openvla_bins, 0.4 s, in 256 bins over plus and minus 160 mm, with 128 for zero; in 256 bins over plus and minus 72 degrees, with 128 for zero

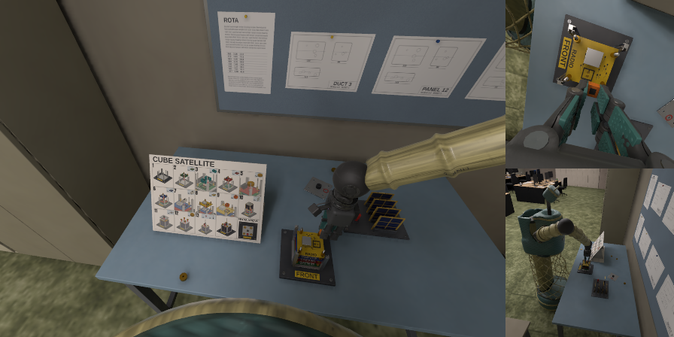R 234 192 657, 1 73 69, 14 -68 72, 17. Base. Camera 748, 0 -73 -68

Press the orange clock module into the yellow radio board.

118 146 136 128 128 128 0 128 128 128
